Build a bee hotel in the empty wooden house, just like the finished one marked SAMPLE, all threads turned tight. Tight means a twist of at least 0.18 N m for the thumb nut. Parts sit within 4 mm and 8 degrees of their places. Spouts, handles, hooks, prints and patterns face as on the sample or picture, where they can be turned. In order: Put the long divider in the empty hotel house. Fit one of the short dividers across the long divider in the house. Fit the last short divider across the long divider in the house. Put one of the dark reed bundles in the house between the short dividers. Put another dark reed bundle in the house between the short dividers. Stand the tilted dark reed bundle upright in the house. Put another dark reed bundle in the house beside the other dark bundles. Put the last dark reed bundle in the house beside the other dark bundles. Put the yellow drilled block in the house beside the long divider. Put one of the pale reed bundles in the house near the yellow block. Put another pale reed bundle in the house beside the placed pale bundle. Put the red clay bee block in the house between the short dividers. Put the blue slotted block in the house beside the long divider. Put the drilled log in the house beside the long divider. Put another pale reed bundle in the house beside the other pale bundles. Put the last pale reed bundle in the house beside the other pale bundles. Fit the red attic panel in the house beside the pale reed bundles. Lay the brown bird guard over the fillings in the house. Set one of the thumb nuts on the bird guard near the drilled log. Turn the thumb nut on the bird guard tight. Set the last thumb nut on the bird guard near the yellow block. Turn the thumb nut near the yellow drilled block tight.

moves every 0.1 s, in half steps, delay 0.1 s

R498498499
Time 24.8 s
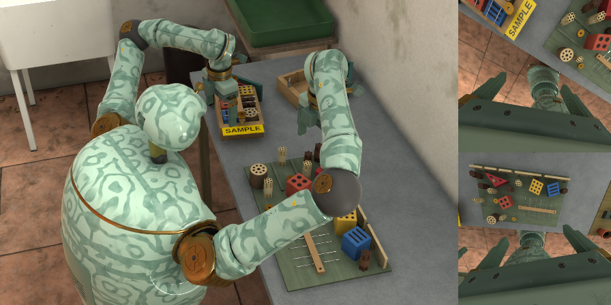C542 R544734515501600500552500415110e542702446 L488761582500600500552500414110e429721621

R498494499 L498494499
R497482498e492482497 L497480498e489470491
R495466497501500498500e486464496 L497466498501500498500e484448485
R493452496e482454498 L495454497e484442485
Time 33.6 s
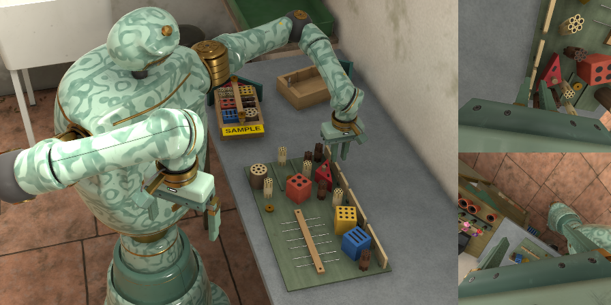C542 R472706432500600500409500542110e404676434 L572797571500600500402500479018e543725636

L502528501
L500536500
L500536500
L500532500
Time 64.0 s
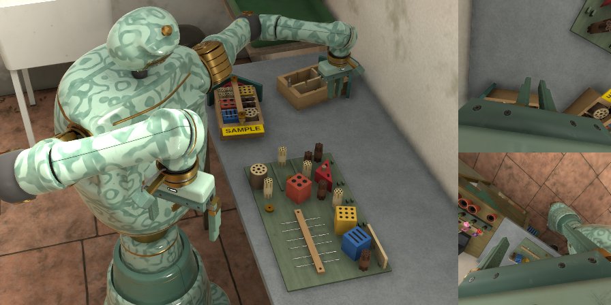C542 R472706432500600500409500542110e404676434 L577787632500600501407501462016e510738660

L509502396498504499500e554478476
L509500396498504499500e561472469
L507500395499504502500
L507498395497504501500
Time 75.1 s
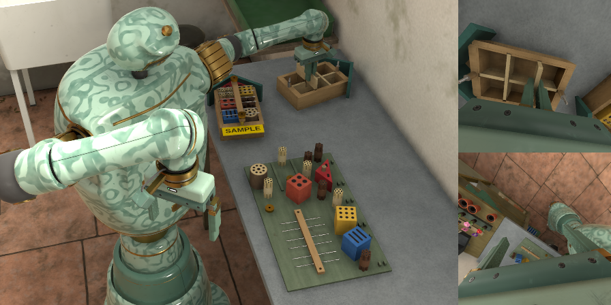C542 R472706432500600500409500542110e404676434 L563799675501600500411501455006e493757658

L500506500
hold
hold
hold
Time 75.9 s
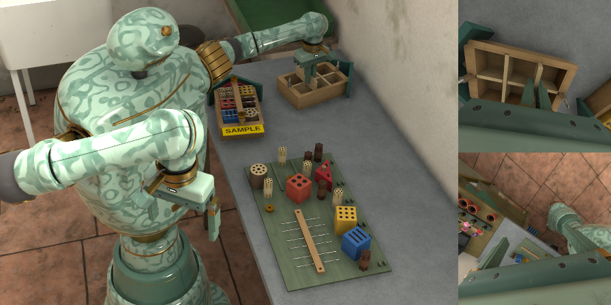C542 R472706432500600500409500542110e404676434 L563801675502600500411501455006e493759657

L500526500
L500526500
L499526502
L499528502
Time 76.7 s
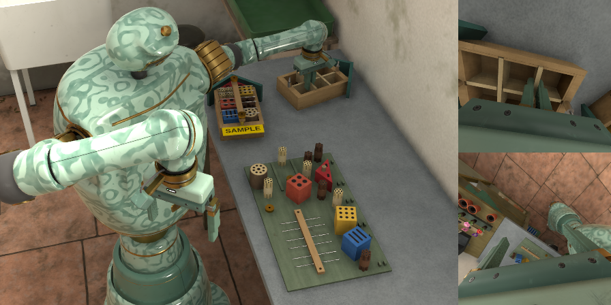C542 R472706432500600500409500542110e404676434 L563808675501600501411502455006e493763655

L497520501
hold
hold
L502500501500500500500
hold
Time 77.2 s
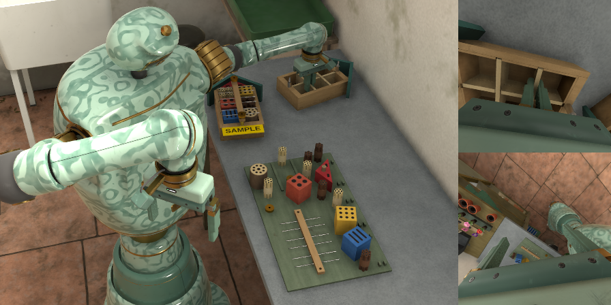C542 R472706432500600500409500542110e404676434 L563809675501600501411501455006e493764655

hold
hold
L500502500500500500513
hold
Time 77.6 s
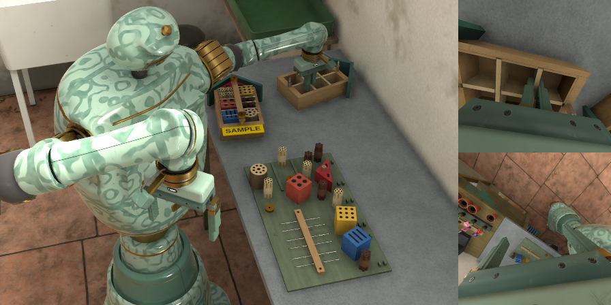C542 R472706432500600500409500542110e404676434 L563809675501600501411501455006e493763655

hold
hold
hold
hold
Le497492505
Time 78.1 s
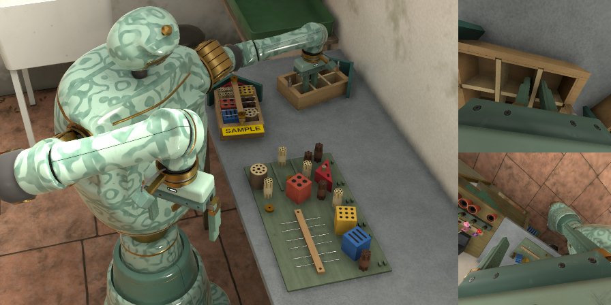C542 R472706432500600500409500542110e404676434 L563810675501600501411501455019e493763655

L499498502497500501500e492468519
Le488448528
Le490440529
Le492438526
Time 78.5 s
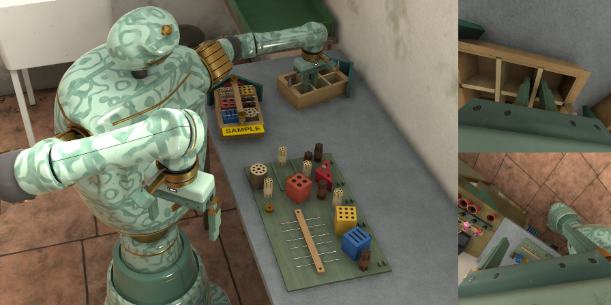C542 R472706432500600500409500542110e404676434 L563810675501600500411501455019e492757658

Le497438522
Le504436519
L497498501e506436516
Le507438512
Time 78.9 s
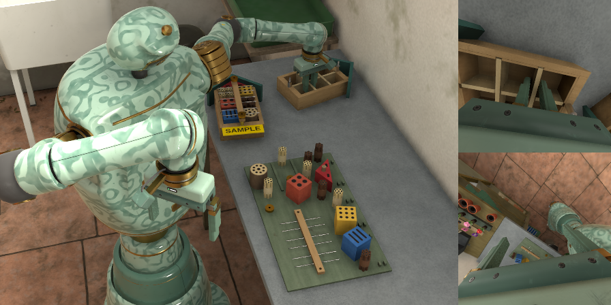C542 R472706432500600500409500542110e404676434 L563810675501600500411500455019e492743663

Re500500500 Le513438509
Le517440504
Le522440500
L501498503e524442497
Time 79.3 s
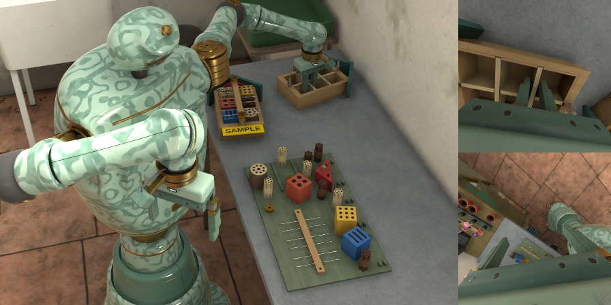C542 R472706432500600500409500542110e404676434 L563810675501600499411500455019e495730665

Le523450494
Le524456492
hold
hold
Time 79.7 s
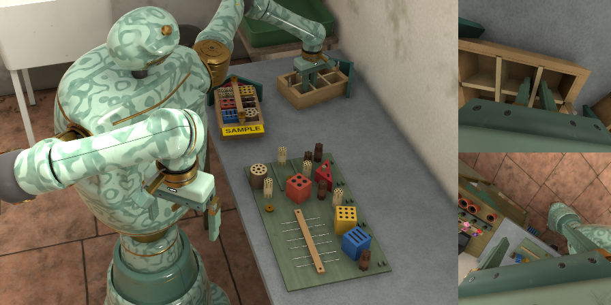C542 R472706432500600500409500542110e404676434 L563810675501600499410500455019e501718664

hold
L497492501
L497482498
L498462499
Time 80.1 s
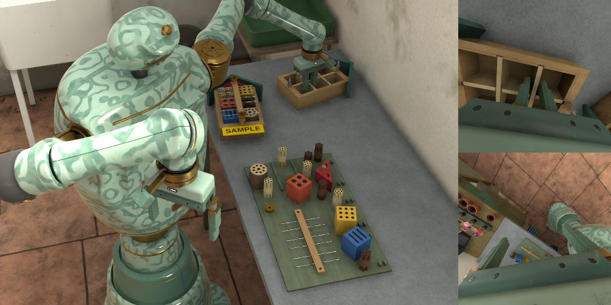C542 R472706432500600500409500542110e404676434 L563809675501600499411500455019e501717664

L500446500
L498436496
L500434486500500500522
L503442456
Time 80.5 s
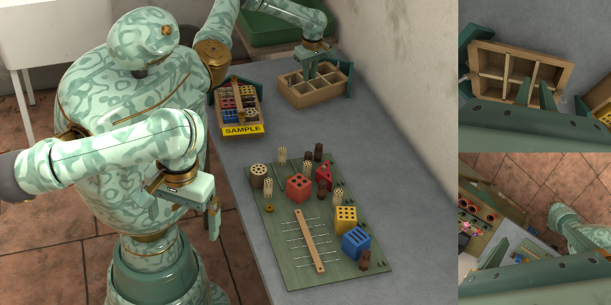C542 R472706432500600500409500542110e404676434 L563796674501600499411501455024e497712664

L507456423
L508474405500498500500
L508488397
L508496397e522492493
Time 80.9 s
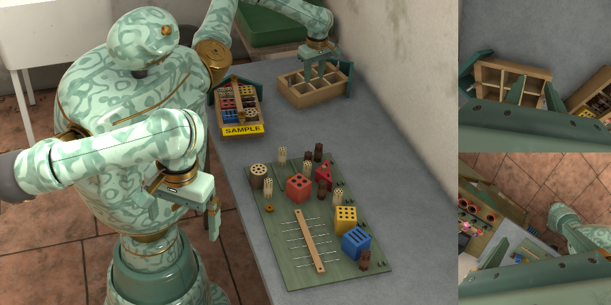C542 R472706432500600500409500542110e404676434 L564788657501600500411501455041e496705663

L508500397e529500493
L508500397e538502489
L507500395e544504488
L506500396e548510486
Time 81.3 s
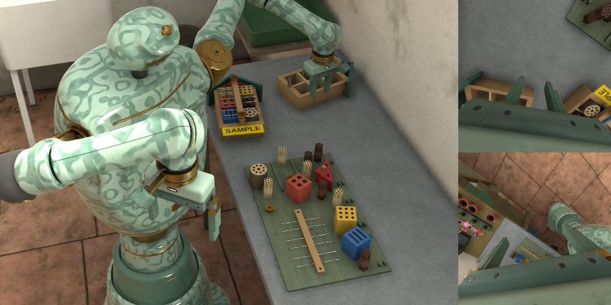C542 R472706432500600500409500542110e404676434 L566788634501600500411501455041e503704661

L508500397500498500500e552516484
L508502397
L508500397
L508500397
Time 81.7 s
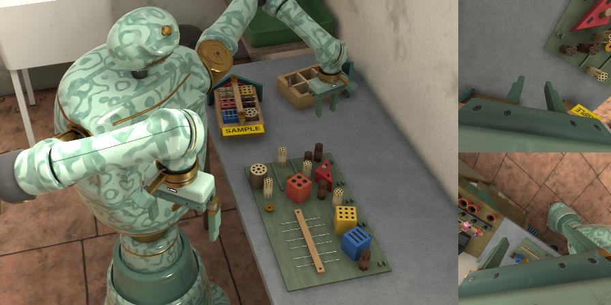C542 R472706432500600500409500542110e404676434 L567788611501600500411501454041e515707657

L508500397
L508500397
L509500396
L508500397498498499500
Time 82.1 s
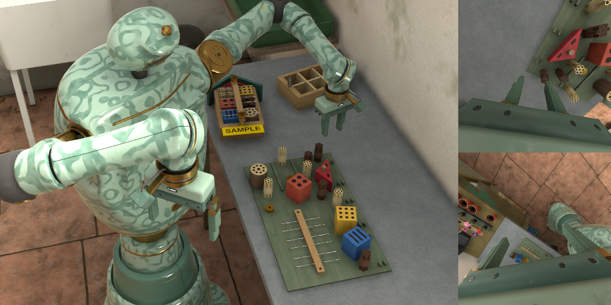C542 R472706432500600500409500542110e404676434 L569788588501600500411501454041e529717650

L508500397
L508500397
L508500397e554552418
L508500397e550542411
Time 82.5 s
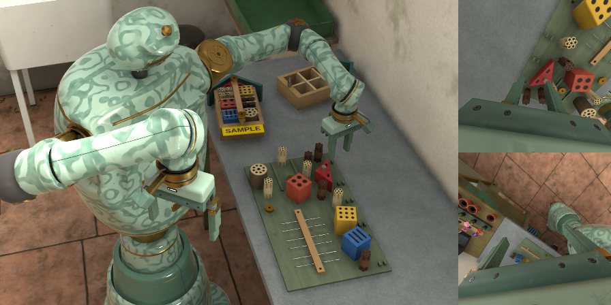C542 R472706432500600500409500542110e404676434 L571788566501600500412500453041e543732636

L508500397e543534409
L506500396500498500500
L508498397
L508500397
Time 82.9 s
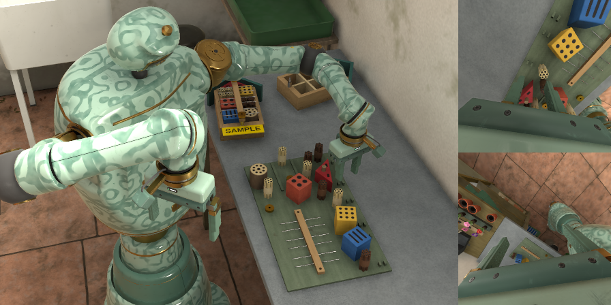C542 R472706432500600500409500542110e404676434 L573788542500600500412500452041e553740615

L507500399
L507500399
L508500397
L508500397498498499500
